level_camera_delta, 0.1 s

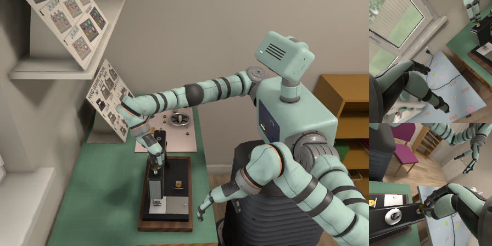R -76 697 715, 1 100 -1, 69 -1 -73, 6, tips 12 30 104, 20 49 106, 6 49 105. L 108 623 472, 0 100 0, 98 0 18, 81, tips 13 10 103, 18 -89 104, 3 -90 105. Base. Camera 966, 2 59 81, 100 -3 0

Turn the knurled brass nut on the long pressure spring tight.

R500504502501533501499t501500500i500500500m500500500 L500500501500500500500 B500500500
